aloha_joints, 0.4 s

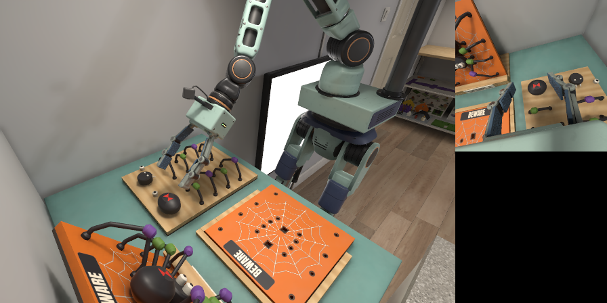R joints 28 41 32 114 28 -19 131, 674 6 118, 72 7 -69, 11 -99 2, 84. Torso joints 417. Camera 848 439 486, -50 -66 -57, -80 60 2
[0.489, 0.711, 0.566, 1.993, 0.496, -0.329, 2.293, 0.61, 0.417]

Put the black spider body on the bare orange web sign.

[0.567, 0.900, 0.644, 1.954, 0.338, -0.480, 2.326, 0.61, 0.417]
